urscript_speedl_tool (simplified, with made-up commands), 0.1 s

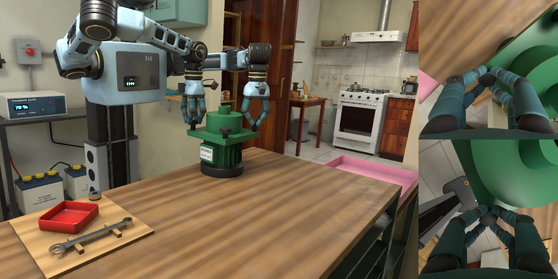R -50 191 994, 0 100 0, 45 0 -89, 4, tips 19 -8 133, 19 13 132, -19 10 132, -19 -13 132. L 161 190 993, 0 100 0, -100 0 -5, 3, tips 19 10 131, 19 -10 133, -19 -14 131, -19 9 132. Base. Camera 1253, 1 25 97, 100 -3 0

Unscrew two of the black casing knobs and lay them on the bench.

right: speedl(in_tool([-0.002, -0.007, -0.001, 0.02, 0.02, -2.25]), a=5)
right: rq_move(255)
right: set_thumb([-0.003, 0.042, -0.019])
right: set_index([0.000, -0.074, -0.023])
right: set_middle([0.000, -0.017, -0.017])
right: set_ring([0.000, 0.094, -0.026])
left: speedl(in_tool([0.000, 0.000, 0.000, 0.02, -0.01, -2.22]), a=5)
left: rq_move(255)
left: set_thumb([0.000, -0.068, -0.046])
left: set_index([0.000, 0.103, -0.081])
left: set_middle([0.000, 0.094, -0.070])
left: set_ring([0.000, -0.103, -0.081])
set_base([0.000, 0.000, 0.00])
